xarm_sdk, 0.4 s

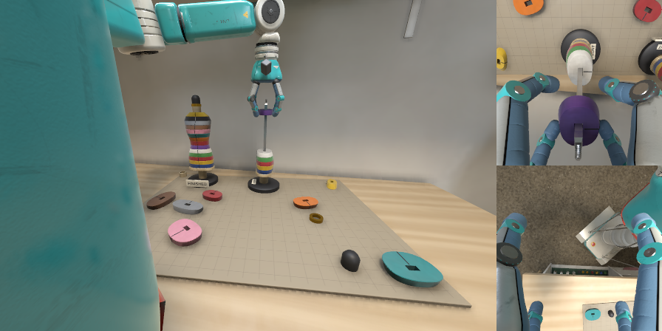R 312 -222 439, -28 -20 -94, -9 98 -19, 126, tips 0 -73 123, 72 0 123, 0 72 123, -72 0 123. L 463 472 260, 11 11 -99, -99 -8 -12, 60, tips 0 35 123, 36 0 123, 0 -38 123, -37 0 123. Base. Head 56 18. Camera 129 77 261, 54 78 -31, 82 -57 0
right.set_servo_cartesian([311.7, -221.7, 438.7, -168.8, -17.2, -178.0])
right.set_gripper_position(850)
right.move_thumb(0.0, -72.5, 123.2)
right.move_index(72.4, 0.0, 123.3)
right.move_middle(0.0, 72.4, 123.3)
right.move_ring(-72.4, 0.0, 123.3)
left.set_servo_cartesian([462.8, 472.3, 259.9, -173.1, 5.5, -84.9])
left.set_gripper_position(402)
left.move_thumb(0.0, 35.4, 123.3)
left.move_index(35.5, 0.0, 123.0)
left.move_middle(0.0, -37.5, 123.3)
left.move_ring(-37.1, 0.0, 123.4)
base.move(0.0, 0.0, 0.0)
head.move(55.5, 18.2)

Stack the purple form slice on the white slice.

right.set_servo_cartesian([311.9, -221.6, 438.6, -168.8, -17.2, -178.0])
right.move_ring(-72.3, 0.0, 123.3)
left.set_servo_cartesian([462.7, 473.6, 230.2, -160.4, 17.2, -81.8])
left.set_gripper_position(300)
left.move_thumb(0.0, 35.7, 123.4)
left.move_index(36.1, 0.0, 123.0)
left.move_middle(0.0, -15.4, 117.2)
left.move_ring(-16.1, 0.0, 117.3)
base.move(0.2, 0.0, 0.0)
head.move(55.4, 18.3)
